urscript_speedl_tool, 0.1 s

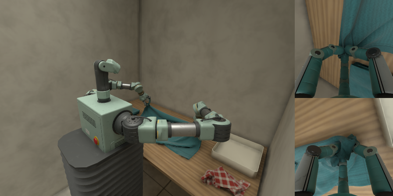R 406 568 889, 28 86 43, -3 45 -89, 3, tips 0 -12 143, 7 4 142, -9 3 142. L 15 566 1307, 42 86 29, -14 37 -92, 2, tips 0 11 144, 7 -5 142, -8 -2 143. Base. Camera 1531, 1 36 93, 100 -2 0

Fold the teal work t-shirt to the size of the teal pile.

speedl(in_tool([0.035, -0.026, 0.190, 0.00, 0.00, 0.00]), a=5) # right
rq_move(230) # right
set_thumb([0.000, 0.000, 0.000]) # right
set_index([0.000, 0.000, 0.000]) # right
set_middle([0.000, 0.000, 0.000]) # right
speedl(in_tool([0.015, -0.047, 0.203, 0.06, -0.03, 0.02]), a=5) # left
rq_move(226) # left
set_thumb([0.000, 0.000, 0.000]) # left
set_index([0.000, 0.000, 0.000]) # left
set_middle([0.000, 0.000, 0.000]) # left
set_base([0.000, 0.000, 0.00])
